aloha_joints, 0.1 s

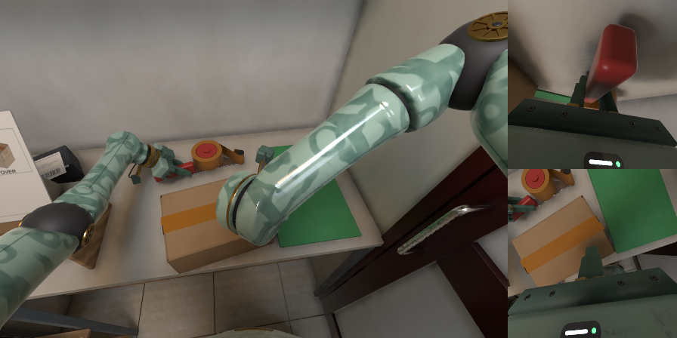R joints 104 5 -115 124 88 -98 -24, 364 -1 200, 50 0 -87, 1 -100 1, 0. L joints 49 17 -17 36 86 -80 -58, 609 236 24, 27 -57 -78, 90 43 0, 22. Torso joints 406. Base. Head 0 50. Camera 122 0 618, 64 0 -77, 0 -100 0
[0.848, 0.291, -0.302, 0.622, 1.507, -1.395, -1.011, 0.20, 1.809, 0.084, -2.008, 2.168, 1.528, -1.705, -0.422, 0.00, 0.406, 0.000, 0.000, 0.000, -0.001, 0.879]

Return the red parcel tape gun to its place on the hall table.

[0.850, 0.290, -0.296, 0.612, 1.512, -1.388, -1.029, 0.00, 1.808, 0.084, -2.008, 2.169, 1.527, -1.705, -0.421, 0.00, 0.406, 0.000, 0.000, 0.000, -0.002, 0.879]
